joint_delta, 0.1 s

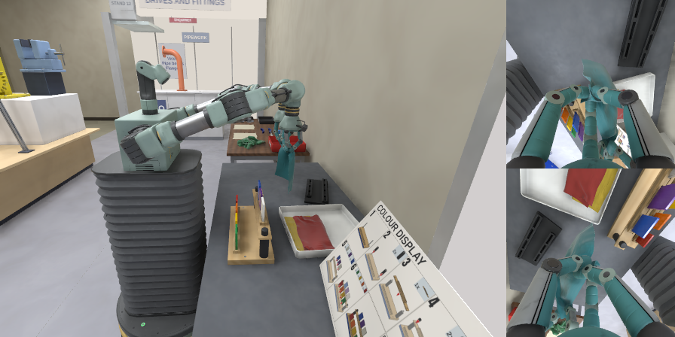R joints 114 8 -107 51 -101 116 9, 610 -76 305, 0 1 -100, -99 13 0, 10, tips 0 -7 142, -18 -10 133, -8 7 142. L joints 112 9 -102 51 -109 120 16, 610 79 304, 0 0 -100, 97 26 0, 3, tips 0 10 146, 6 -5 144, -9 -5 144. Torso joints 340. Base. Camera 382 -1073 617, 7 93 -37, 100 -7 1

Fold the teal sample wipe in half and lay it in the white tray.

R500500500501500500501490t500505497i500500499m508492494 L500502501503500500501497t500489494i488508493m511506493 B508442503
